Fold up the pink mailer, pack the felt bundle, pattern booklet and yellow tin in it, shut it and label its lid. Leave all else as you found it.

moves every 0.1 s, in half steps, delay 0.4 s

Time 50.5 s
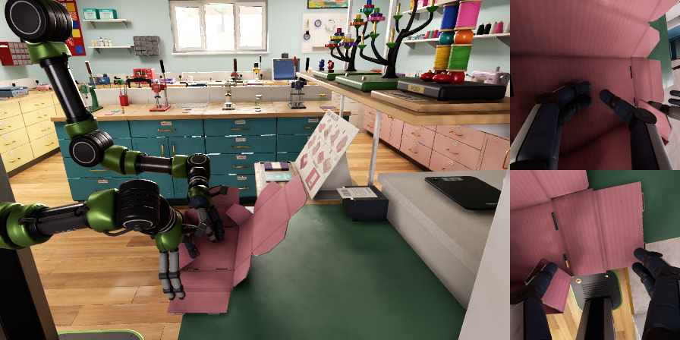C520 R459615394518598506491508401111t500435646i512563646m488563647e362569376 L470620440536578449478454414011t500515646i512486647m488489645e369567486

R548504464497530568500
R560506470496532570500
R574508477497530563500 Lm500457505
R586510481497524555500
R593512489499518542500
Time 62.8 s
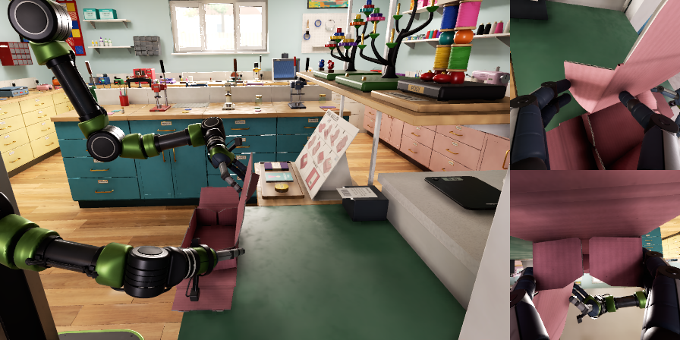C520 R467617415499548588400503496126t500410636i512566647m488567648e367568375 L491592465560566455460476412070t500544646i512457646m488457647e380564491

L393482508499488506500t500493499i500507499m500506499
Ri500476503m500492502 L386500516502478532500t500493499i500510499
L380516524503468555500t500502500i500507500m500497500
L375528530505466561500i500509500
L366538539507470548500
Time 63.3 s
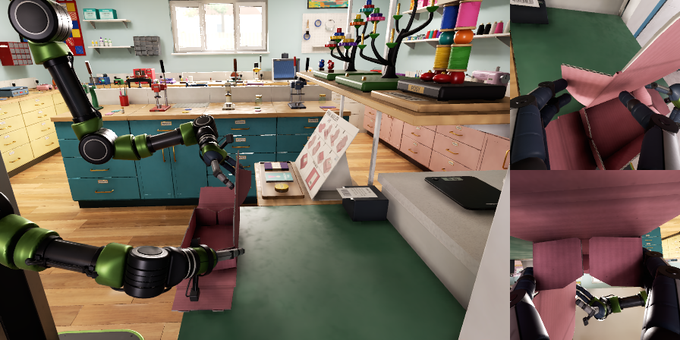C520 R467617415498548588400504496126t500410636i512566647m488567648e367568374 L483588465564562455459478412072t500544646i512452647m488458647e370567490

L358548549511480532500t500503500i500501500m500498500
L362558560512486520500
L379564571512490513500i500499500
L422566593505482507500
L462568611497474501500
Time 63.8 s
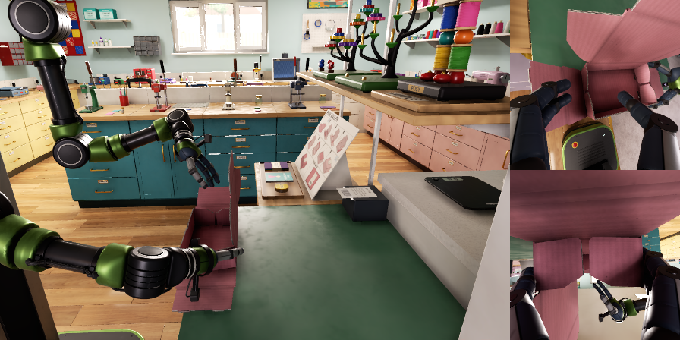C520 R467617415497548588400504495126t500410636i512566647m488567648e368568374 L460591470552579467483472405068t500543646i512458647m488458647e352569486

L498582606493470492500
L515596586494472486500
L535584556499486479500
L545558530506500476500
L544528515506506479500
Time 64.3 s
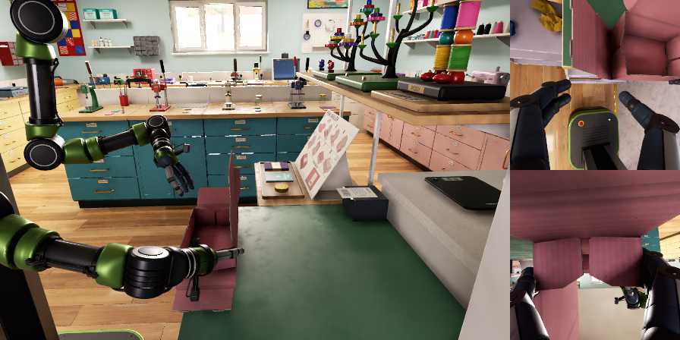C520 R467617415497548588400504495126t500410636i512566647m488567648e368568374 L439604486547585477497475403069t500544645i512458647m488457647e336567479

L531512505505508485500
hold
hold
hold
hold
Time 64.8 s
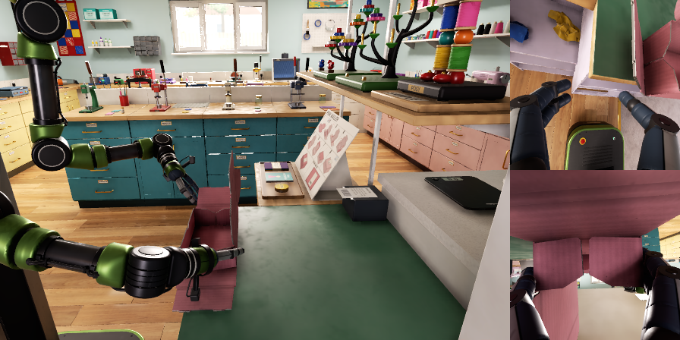C520 R467617415497548588400504495126t500410636i512566647m488567648e368568374 L446618497559578480502474403069t500544645i512458647m488457647e341568479

L511478479497510501500t500496500i500504500m500504500
L523458455493522501500t500488500i500512500m500512500
L528442436487534504500t500488500i500512500m500512500
L527440429480538508500t500488500i500512500m500512500
L530440437476534517500t500498500i500502500m500502500
L537444445473526527500t500489497i500508498m500509498
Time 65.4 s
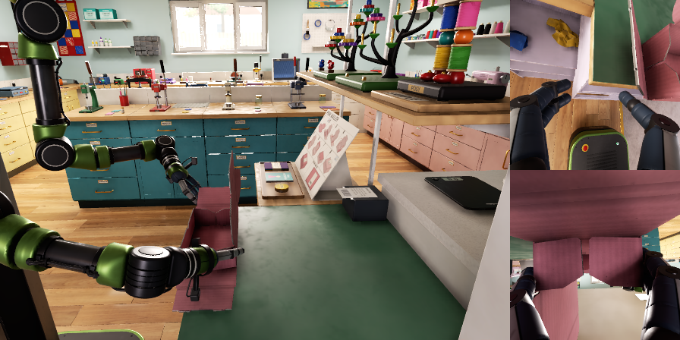C520 R467617415497548588400504495126t500410636i512566647m488567648e368568374 L448618497561576479498475403069t500544645i512458647m488457647e342568480

L546450454478516529500t500480494i500516496m500516496
L549460456487508529500t500473490i500521494m500521494
L546472454494502529500t500480493i500518495m500517495
L540482448498500526500t500513505i500493503m500493503
L533490445494502521500t500522509
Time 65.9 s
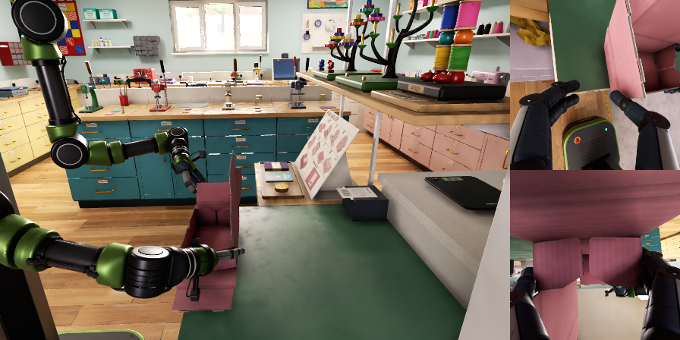C520 R467617415498548588400503496126t500410636i512566647m488567648e368568374 L454607484549576458480462409043t500530645i512470646m488470647e352569486

L526500439488504514500t500527509
L519516440479506505500t500519505
L510532445475508496500t500513502
L497538458479508492500
L482536473489504490500
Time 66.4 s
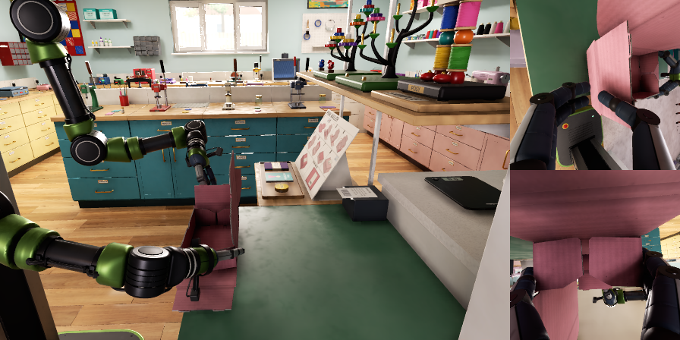C520 R467617415498548588400504495126t500410636i512566647m488567648e368568374 L462602475532581451485454413020t500518643i512481645m488481645e365568491

R497500501500500500500 L479528485502500492500t500503500
L482520491513494493500t500499500
L490514493522492496500t500496499
L495512493530488498500t500493499
L497512492534486499500t500492499
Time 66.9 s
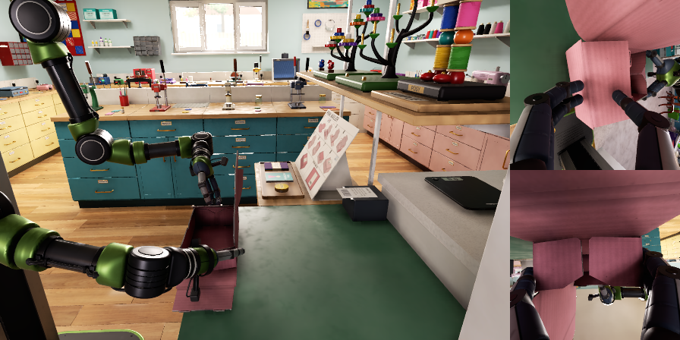C520 R467617415498548588400504495126t500410636i512566647m488567648e368568374 L464606465529574440481443420043t500535647i512476646m488475647e368567491

L499514493536486500500t500491499
L501520494536486500500t500491499
L501526494538486501500t500491499
L501532494538484501500t500491499
L503538495538484499500
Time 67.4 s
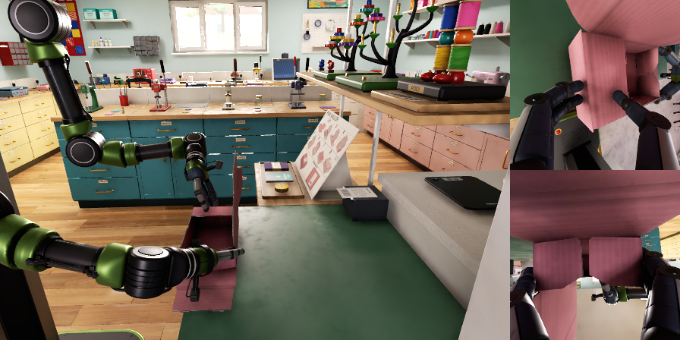C520 R467617415498548588400503496126t500410636i512566647m488567648e368568374 L463609464534581452484454413041t500534647i512476646m488475647e362568488

L502544496537484498500t500495499
L502546496534486499500
L498536499525490499500
L499520502516494499500
Lt500499500
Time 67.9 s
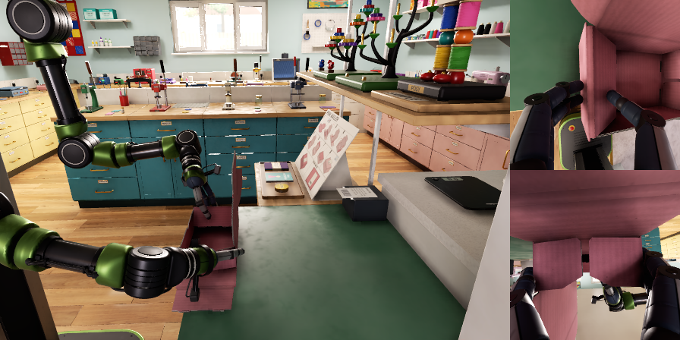C520 R467617415498548588400503496126t500409636i512566647m488567648e368568374 L463613462537590475494476403032t500525645i512476646m488475647e358569487

Lt500500501
Lt500501500
L497502501t500501500
Rt500512506i500482503m500495502 L498502504t500499500i500504500m500504500
Rt500504503i500494502m500498501 L498504513t500500501i500505500m500505500
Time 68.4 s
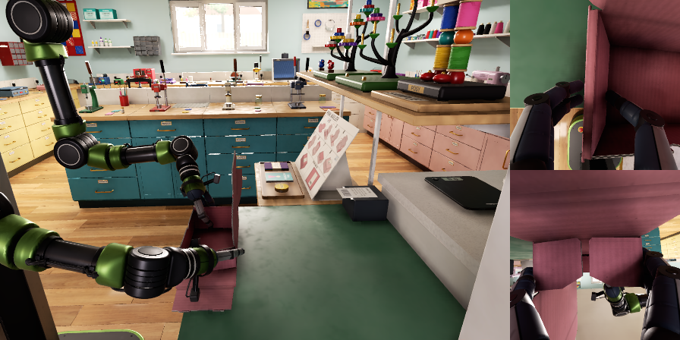C520 R467617415498548588400503496126t500409636i512566647m488567648e368568374 L464619462538592492500491400030t500523645i512475646m488475647e356569486

Rt500499499i500501500m500501500 L497504523
R499500502t500498498i500502500m500502500 L499504524i500505500m500505500
Ri500502500 L499502520t500500499i500505500m500505500
Rt500499499 L499500511493502501500t500499499i500505500m500505500
L499496506487506500500i500505500m500505500
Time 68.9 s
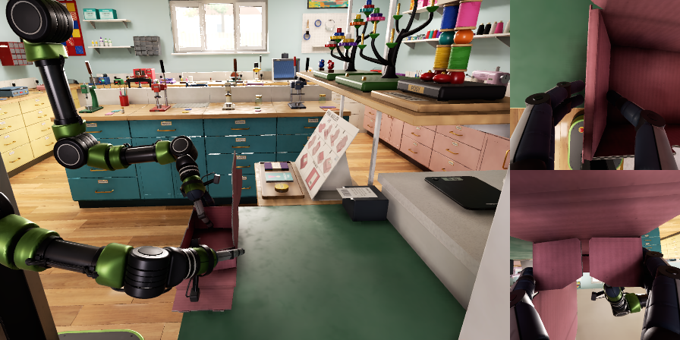C520 R467617415498548588400503496126t500409635i512567647m488568648e368568374 L464620463538592492500492400030t500525645i512478646m488478647e356569486

Rm500499501 L499496502482508500500t500499500i500505500m500505500
L499494502480508499500i500505500m500505500
L499494502479508498500t500495499i500503499m500503499
Rt500501501m500498501 L497494501480508499500t500484495i500510496m500510496
L497494501485506499500t500474490i500517492m500517492
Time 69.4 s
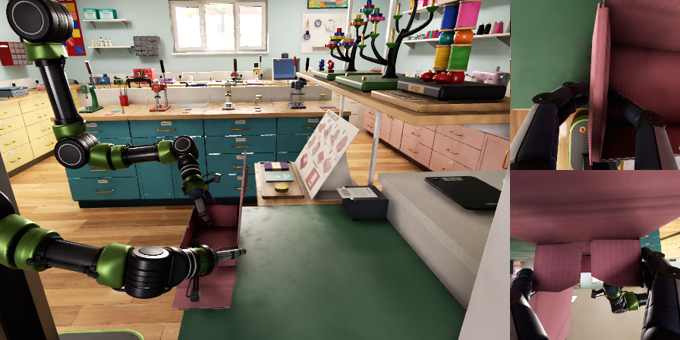C520 R467617415498548588400503496126t500406633i512570647m488571647e368568374 L464620466538592489499489401024t500526645i512484647m488484647e356569486

Rm500497501 L498496499t500475489i500520491m500520491
L498498499496502500500t500481492i500520491m500520491
Rt500503502i500499500m500501500 L499498497t500485494
Rt500506504i500496501m500498501
Ri500495501m500497501 Lt500484493
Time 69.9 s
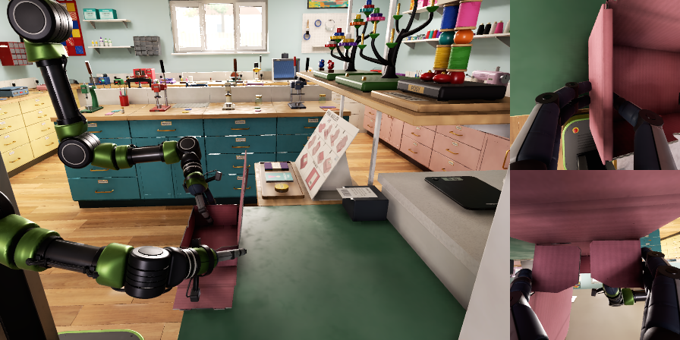C520 R467617415498548588400503496126t500405632i512570647m488571648e368568374 L464619466537590476494476403011t500517643i512489645m488489645e358569487

L497498496500500500500
Ri500497501 L499506493512496499500
Rt500503502i500499500m500499500 L499514488524490501500
Rm500501500 L498516486536486500500
Rt500502501i500500501 L497512487540484500500
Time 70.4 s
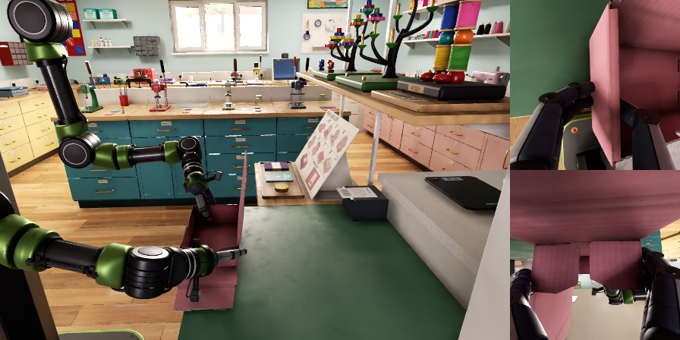C520 R467617415498548588400504496126t500405632i512568647m488572648e367568374 L464619466537589474493475403005t500514643i512492645m488492645e358569487

Rt500501501i500501500 L498508490542484501500
L500510491542484501500
L500512491542484501500t500487495i500519491m500518491
Rt500504503i500498500m500498500 L502512492539484502500
Rt500506504i500497501m500497501 L501512494529488501500
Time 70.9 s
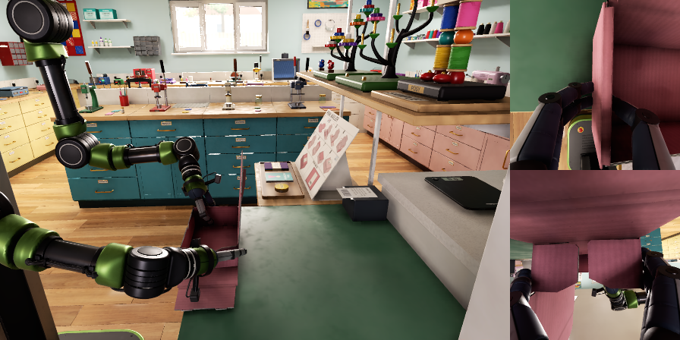C520 R467617415499548588400504496126t500405632i512568647m488572648e367568374 L464621465538592490499490401004t500513642i512492645m488492645e356569486

hold
Lt500490497i500520489m500520490
hold
hold
Rt500504502i500499500m500499500
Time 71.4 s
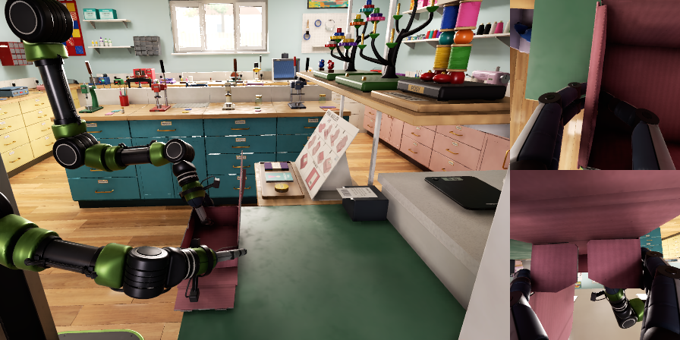C520 R467617415499548588400504496126t500404632i512567647m488570648e368568374 L464621465537591519509516402002t500511640i512491645m488492645e357569485

Rt500503502 L500510500t500493498i500516492m500516492
Rt500502502i500500499 L500506500t500498500i500506498m500506498
Rt500501501i500501500m500501500 L500502500497500501500t500501500i500499500m500499500
Rt500501501 L500498500496502500500t500502500i500498500m500498500
Ri500502500 L500494500t500503500i500497500m500497500
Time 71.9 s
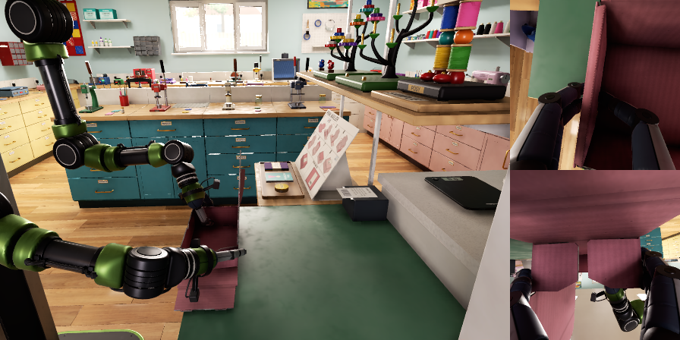C520 R467617415499548588400504497126t500406633i512567648m488570648e367568374 L464621465536591521511519402002t500511640i512491645m488491645e357569485

Rt500503502i500499500m500499500 L500492500496502500500t500504501i500497500m500497500
Rt500505503i500498501m500497501 Lt500513503i500487500m500487500
Ri500497501 L497494501498500499500t500512504i500486500m500485500
Lt500508503
Rt500502501i500498500m500498500 L497500501t500503502i500495500m500495500
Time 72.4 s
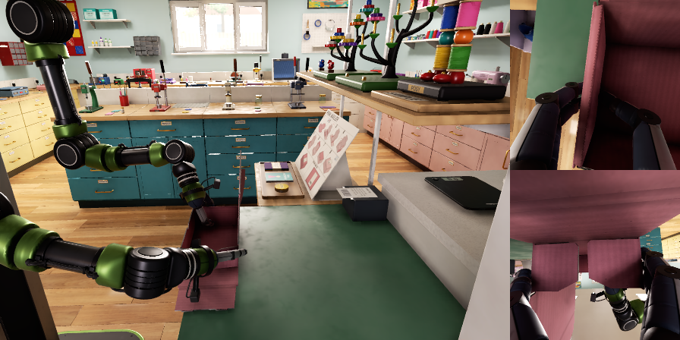C520 R467617415498548588400503496126t500405632i512568647m488572648e367568374 L464621464536591519510517402009t500513641i512487646m488487646e357569485

Rt500501501i500499500m500499500 Lt500501501i500500501
Rt500500501i500500499m500500499 L500496500498500499500t500501501i500502500m500502500
Rt500499500m500501500 L503468504486506502500
L505438507474512503500t500501501i500501500
Rm500501500 L509412509462518503500
Rt500503502i500497502m500497501 L512406513457516505500
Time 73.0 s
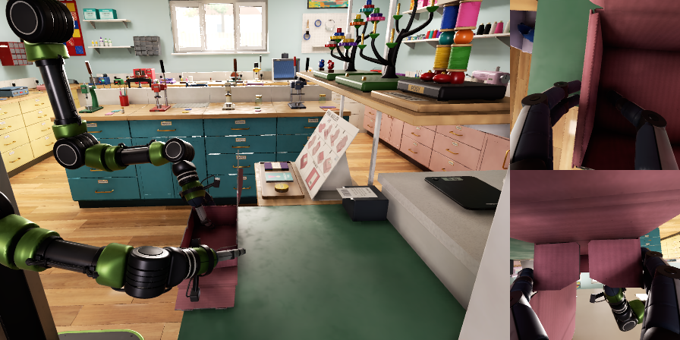C520 R467617415498548588400503496126t500407633i512568647m488570648e367568374 L464620465536591518510516402034t500525645i512473646m488473646e356569485

Rt500505503i500495502m500495502 L517426529456492507500
Rm500496501 L520454544460466509500
Ri500494501m500496501 L516484544466454510500
Ri500496500m500497500 L509504531474456507500
Rt500501501m500499500 L501510516484470505500
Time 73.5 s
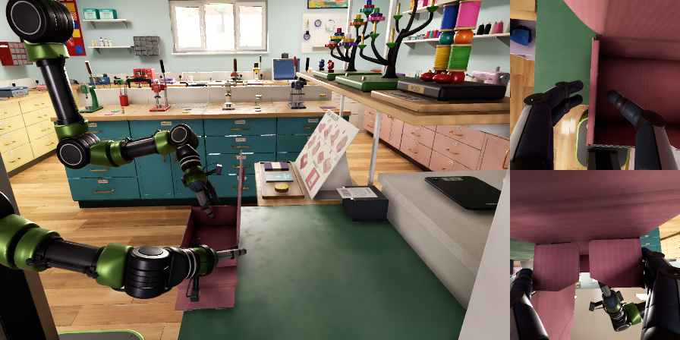C520 R467617415498548588400503496126t500406633i512568647m488572647e368568374 L465610465536593500502500400034t500526646i512475647m488475646e359569486

Ri500498500m500502499 L499510506490482502500
Rt500501500i500499500
Rt500501500
Ri500500501
hold
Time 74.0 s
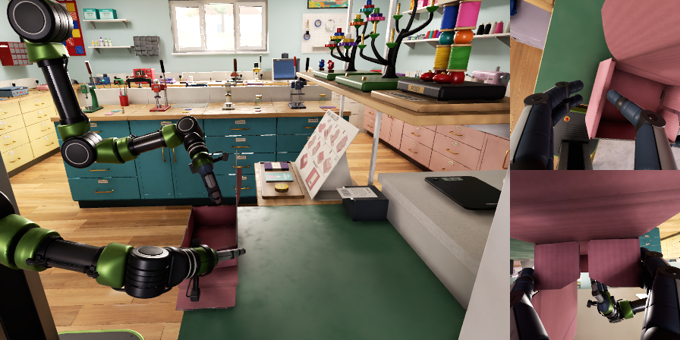C520 R467617415498548588400504496126t500408634i512566647m488568648e367568374 L468605471532594487525478406034t500526646i512475647m488475646e360568487

hold
Ri500499500m500501500 L487506503500496500500
L478512504500492500500
L478518504
Ri500499500 L483520503
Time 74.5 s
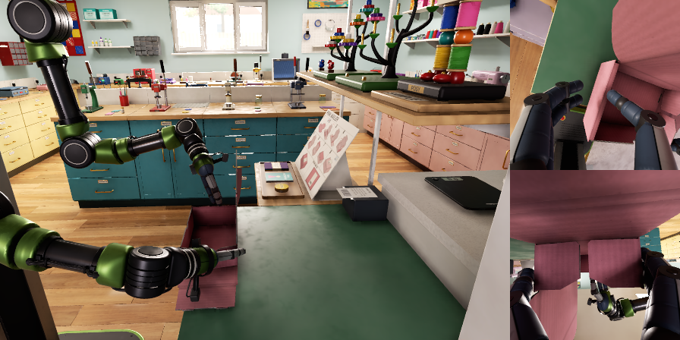C520 R467617415498548588400503496126t500407633i512568647m488570647e368568374 L468606472533593486529476407034t500526646i512475647m488475646e359568487

L491524500
Ri500499500 L493530501501500503500
L493534501
L495538502t500497500
L496536500
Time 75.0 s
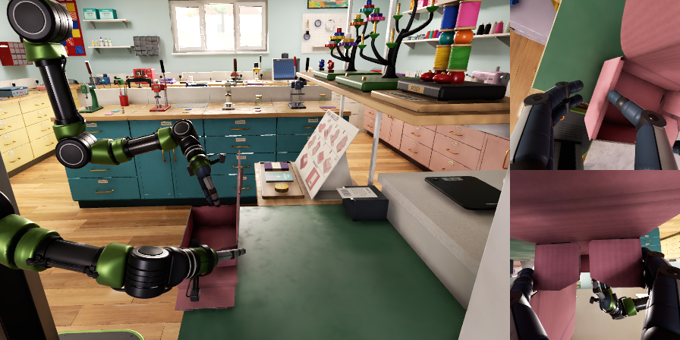C520 R467617415498548588400503496126t500407633i512568647m488571647e368568374 L466607472534593487532476408035t500527646i512475647m488475646e356569486

Lt500495500
hold
Lt500495501
Lt500495501
Lt500494501
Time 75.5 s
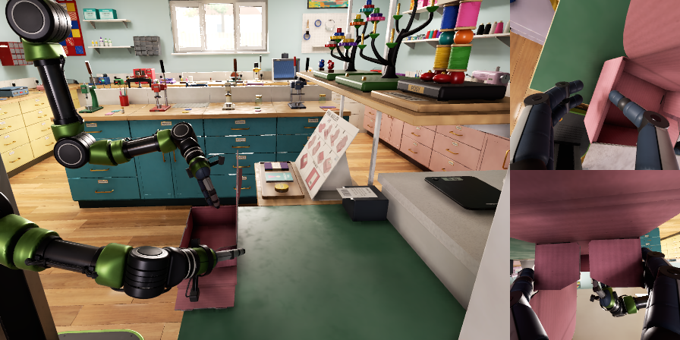C520 R467617415498548588400504496126t500407633i512568647m488571647e368568374 L466609472535593486532474409036t500529645i512475647m488475646e356569486

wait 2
Lt500494502
L493520501
Ri500501500 L493500501
R506496488498498499500t500498499i500502500m500502500 L494478499t500494501
R514486464496498495500t500496498i500503500m500503499 L496454500
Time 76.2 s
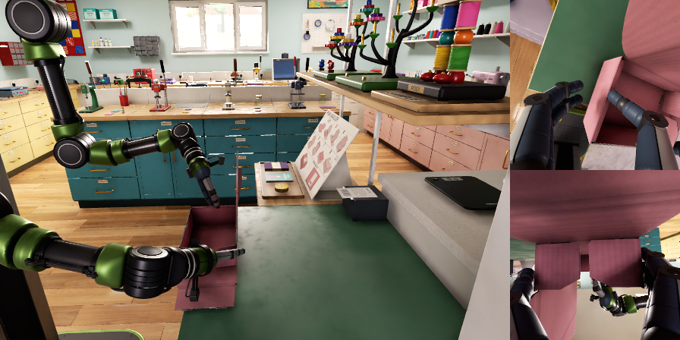C520 R467617415498548588400504496126t500407633i512568647m488571647e368568374 L466609472535592485531473409035t500527645i512475647m488475646e356569487

R521476441493496492500t500494496i500506499m500507497 L496444500
R521470428491494491500t500491494i500520490m500520488 L497452501t500500499
R517474435492494494500t500493495i500521488m500519488 Lt500504499
R513482457t500498498
R506494479496498498500t500503502
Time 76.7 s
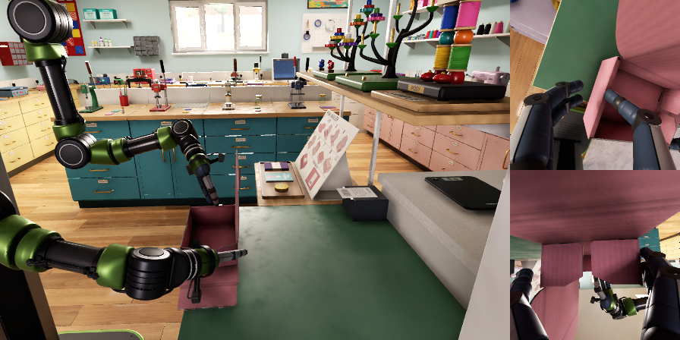C520 R468616413498549587400504495126t500405632i512571646m488573647e368568374 L466605472533593487532476409030t500522647i512475647m488475646e356569486

R501498494t500506504 Lt500502500
Rt500506504
hold
hold
hold
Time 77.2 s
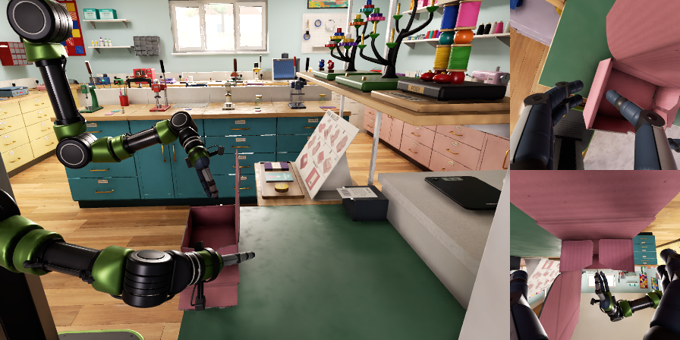C520 R471613403497553585401508492126t500401629i512592635m488593635e372567372 L465601472533594487532477408033t500525646i512475647m488475646e357569487

hold
R497498501
hold
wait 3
R482506482489490478500t500508506i500492506m500492505 L491498473496518489500t500491500i500509500m500507501
R465514467476478459500t500512509i500488509m500489508 L485498445494538481500t500497499i500502499m500501500
